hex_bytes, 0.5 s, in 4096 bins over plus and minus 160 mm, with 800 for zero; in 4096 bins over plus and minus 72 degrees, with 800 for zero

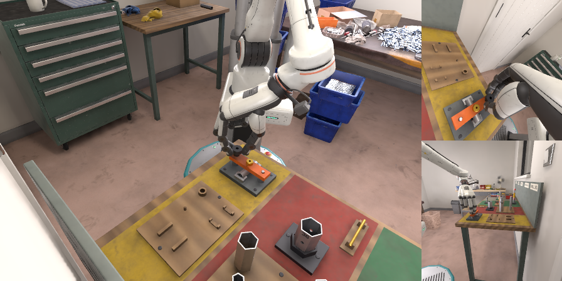R 86 482 547, 0 100 -1, -98 0 20, 20, tips 22 45 176, 34 86 178, 8 86 177, -14 59 81, -31 59 73. Base. Camera 556, 2 64 77, 100 -2 0

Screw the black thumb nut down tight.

8188038037F8800E23F7C7FD7FD7FF8008008007F47FF8038068117F6800800800800800800
